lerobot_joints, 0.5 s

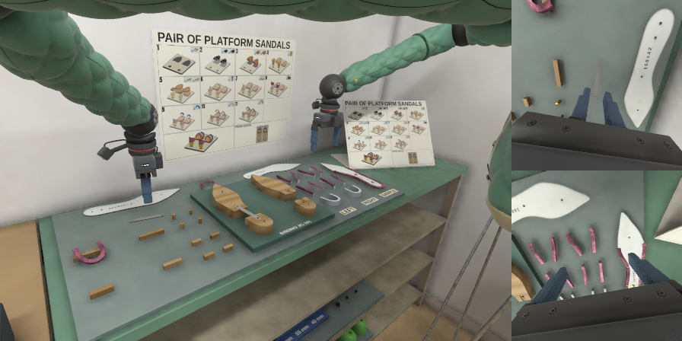R joints 100 60 -123 115 -96 66 -114, 673 -345 131, 0 0 -100, -19 -98 0, 110. L joints 92 42 -118 90 92 -63 113, 837 283 78, 0 0 -100, 92 -40 0, 25. Torso joints 789. Camera 172 621 441, 61 -70 -37, -74 -67 4
{"right_j1.pos": 100.3, "right_j2.pos": 59.7, "right_j3.pos": -122.9, "right_j4.pos": 114.6, "right_j5.pos": -95.9, "right_j6.pos": 65.8, "right_j7.pos": -114.1, "right_grip.pos": 100, "left_j1.pos": 92.2, "left_j2.pos": 42.4, "left_j3.pos": -118.1, "left_j4.pos": 89.8, "left_j5.pos": 91.6, "left_j6.pos": -63.0, "left_j7.pos": 113.4, "left_grip.pos": 23, "t1.pos": 789.1}

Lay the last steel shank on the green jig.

{"right_j1.pos": 100.3, "right_j2.pos": 59.8, "right_j3.pos": -122.9, "right_j4.pos": 114.6, "right_j5.pos": -95.9, "right_j6.pos": 65.8, "right_j7.pos": -114.1, "right_grip.pos": 100, "left_j1.pos": 90.1, "left_j2.pos": 41.8, "left_j3.pos": -117.8, "left_j4.pos": 87.6, "left_j5.pos": 90.9, "left_j6.pos": -61.5, "left_j7.pos": 114.2, "left_grip.pos": 23, "t1.pos": 789.1}
